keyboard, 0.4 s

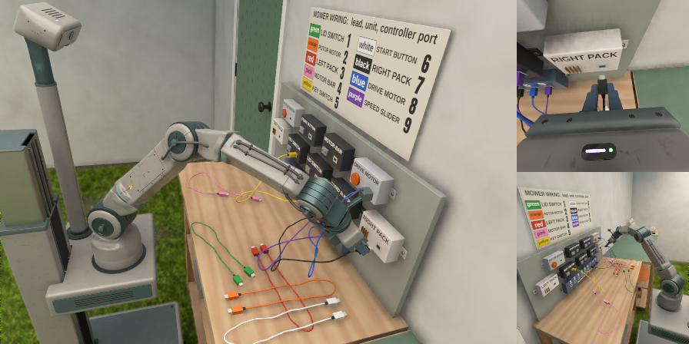R 295 546 642, 64 74 20, 30 0 -95, 17. Base. Camera 1562, 4 48 88, 100 -7 0

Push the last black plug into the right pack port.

> d7 r4 w1 x17
